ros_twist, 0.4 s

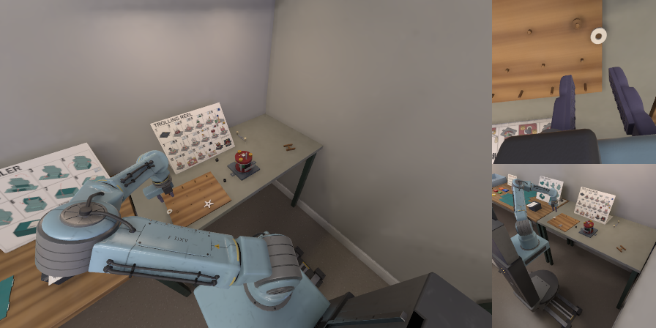R 541 141 911, 0 0 -100, -2 100 0, 33. Base. Camera 5 135 1512, 57 -44 -70, -61 -79 0

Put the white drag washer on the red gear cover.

twist: {linear: {x: 0.003, y: 0.049, z: -0.122}, angular: {x: 0.00, y: -0.01, z: 0.29}}
gripper: {position: 0.033}
cmd_vel: {linear: {x: 0.000, y: 0.000}, angular: {z: 0.000}}
